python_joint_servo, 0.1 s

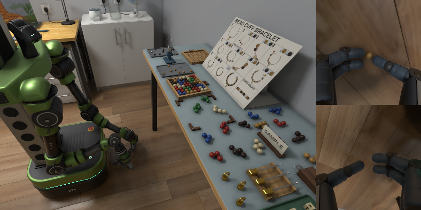R joints -7 -18 124 -34 -85 -121, 377 -246 224, 0 1 -100, -58 82 0, 13, tips 0 -16 129, 12 14 130, -12 14 130. L joints -31 11 56 -41 -71 -75, 464 68 3, -2 -3 -100, 51 86 -3, 12, tips 0 15 129, 12 -14 131, -12 -14 130. Torso joints 18. Base. Camera 398 -950 1308, 20 75 -63, 97 -26 0
right.servo_j([-0.122, -0.320, 2.162, -0.600, -1.483, -2.118])
right.gripper.move(0.013)
right.move_thumb(0.000, -0.016, 0.129)
right.move_index(0.012, 0.014, 0.130)
right.move_middle(-0.012, 0.014, 0.130)
left.servo_j([-0.533, 0.191, 0.972, -0.708, -1.248, -1.313])
left.gripper.move(0.012)
left.move_thumb(0.000, 0.015, 0.129)
left.move_index(0.012, -0.014, 0.131)
left.move_middle(-0.012, -0.014, 0.130)
torso.move(0.018)
base.move(0.000, 0.000, 0.000)

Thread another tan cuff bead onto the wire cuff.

left.servo_j([-0.533, 0.194, 0.964, -0.709, -1.244, -1.310])
